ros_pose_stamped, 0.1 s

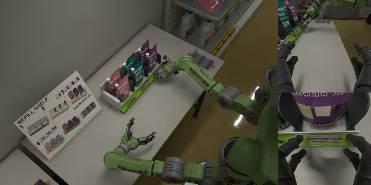R 703 -300 858, 65 -1 -76, -1 -100 0, 89, tips 18 -52 147, 18 53 147, -18 51 147, -18 -51 147. L 535 134 917, -1 -98 -21, -100 1 0, 124, tips 18 70 146, 18 -70 146, -18 -70 146, -18 70 147. Base. Camera 169 651 2195, 34 -45 -83, -80 -60 0
right_pose: {position: {x: 0.7033, y: -0.3000, z: 0.8580}, orientation: {x: 0.938, y: -0.004, z: 0.346, w: 0.002}}
right_gripper: {position: 0.0892}
right_thumb: {thumb_x: 0.0183, thumb_y: -0.0522, thumb_z: 0.1466}
right_index: {index_x: 0.0184, index_y: 0.0529, index_z: 0.1468}
right_middle: {middle_x: -0.0184, middle_y: 0.0512, middle_z: 0.1469}
right_ring: {ring_x: -0.0184, ring_y: -0.0511, ring_z: 0.1470}
left_pose: {position: {x: 0.5348, y: 0.1344, z: 0.9171}, orientation: {x: 0.547, y: -0.552, z: 0.443, w: 0.447}}
left_gripper: {position: 0.1238}
left_thumb: {thumb_x: 0.0182, thumb_y: 0.0697, thumb_z: 0.1463}
left_index: {index_x: 0.0184, index_y: -0.0701, index_z: 0.1464}
left_middle: {middle_x: -0.0184, middle_y: -0.0700, middle_z: 0.1463}
left_ring: {ring_x: -0.0184, ring_y: 0.0702, ring_z: 0.1467}
base: {forward: 0.0000, left: 0.0000, turn_left: 0.000}

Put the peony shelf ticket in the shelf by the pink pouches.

right_pose: {position: {x: 0.6996, y: -0.3002, z: 0.8621}, orientation: {x: 0.938, y: -0.004, z: 0.346, w: 0.002}}
right_gripper: {position: 0.0886}
right_thumb: {thumb_x: 0.0183, thumb_y: -0.0526, thumb_z: 0.1466}
right_index: {index_x: 0.0184, index_y: 0.0522, index_z: 0.1468}
right_middle: {middle_x: -0.0184, middle_y: 0.0516, middle_z: 0.1468}
right_ring: {ring_x: -0.0184, ring_y: -0.0516, ring_z: 0.1470}
left_index: {index_x: 0.0184, index_y: -0.0708, index_z: 0.1459}
left_middle: {middle_x: -0.0184, middle_y: -0.0703, middle_z: 0.1462}
left_ring: {ring_x: -0.0184, ring_y: 0.0703, ring_z: 0.1462}
base: {forward: 0.0001, left: 0.0001, turn_left: 0.000}
